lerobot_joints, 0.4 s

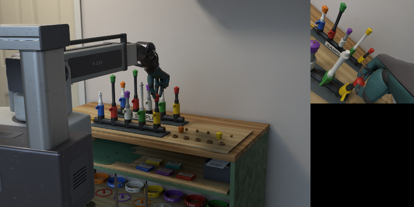R joints 13 91 55 2 -53 -4, 682 -129 1023, 1 -1 -100, 99 -17 2, 16, tips 15 31 121, 23 62 123, 6 62 122, -8 28 65, -17 31 57. Torso joints 711. Base. Camera -927 -699 1384, 92 33 -23, 33 -94 -1
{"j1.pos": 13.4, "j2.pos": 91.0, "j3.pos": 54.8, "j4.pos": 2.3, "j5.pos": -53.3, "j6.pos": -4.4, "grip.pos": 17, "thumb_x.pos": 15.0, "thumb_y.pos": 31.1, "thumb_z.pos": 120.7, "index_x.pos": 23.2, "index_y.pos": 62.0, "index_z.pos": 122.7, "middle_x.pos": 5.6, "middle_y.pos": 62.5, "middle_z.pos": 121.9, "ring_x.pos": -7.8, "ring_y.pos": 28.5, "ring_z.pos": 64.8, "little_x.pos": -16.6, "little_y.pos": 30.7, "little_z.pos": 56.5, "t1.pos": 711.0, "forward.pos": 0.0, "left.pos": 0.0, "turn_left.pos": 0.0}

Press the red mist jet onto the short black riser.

{"j1.pos": 13.4, "j2.pos": 91.6, "j3.pos": 53.6, "j4.pos": 2.3, "j5.pos": -54.2, "j6.pos": -4.4, "grip.pos": 20, "thumb_x.pos": 14.9, "thumb_y.pos": 30.3, "thumb_z.pos": 120.6, "index_x.pos": 23.1, "index_y.pos": 64.0, "index_z.pos": 122.7, "middle_x.pos": 5.5, "middle_y.pos": 64.5, "middle_z.pos": 122.1, "ring_x.pos": -7.8, "ring_y.pos": 28.4, "ring_z.pos": 64.8, "little_x.pos": -16.1, "little_y.pos": 30.6, "little_z.pos": 57.0, "t1.pos": 710.9, "forward.pos": 0.2, "left.pos": 0.1, "turn_left.pos": 0.0}
